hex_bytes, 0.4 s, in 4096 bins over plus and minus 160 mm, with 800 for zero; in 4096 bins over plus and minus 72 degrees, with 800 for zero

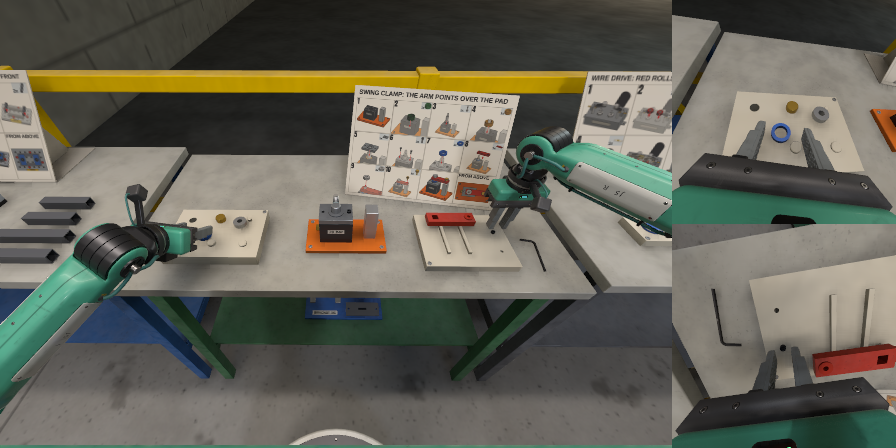R 399 499 483, -1 100 0, -100 -1 -2, 22. L -327 477 443, 13 60 79, 99 0 -16, 54. Base. Head 0 46. Camera 1374, 0 72 69, 100 0 0

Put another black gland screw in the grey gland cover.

8057FC906800800800CCE800800800800800800833800800800800800
